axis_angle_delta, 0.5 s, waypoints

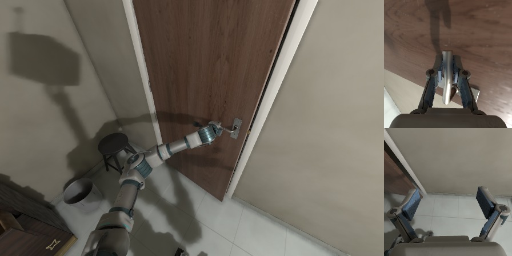R 360 -452 1133, 87 -1 -49, -1 -100 1, 96. L 759 153 1019, 88 -4 -47, 46 -9 88, 16. Base. Head 24 43. Camera 132 31 1577, 67 30 -68, 41 -91 0

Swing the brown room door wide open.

right position: 0.0 0.1 0.0; rotation: -0.99 -0.13 -0.04 0.1
left position: -17.4 8.3 -0.1; rotation: 0.03 -0.01 -1.00 17.8; gripper: 0.0
base: 0.0 0.0 0.0
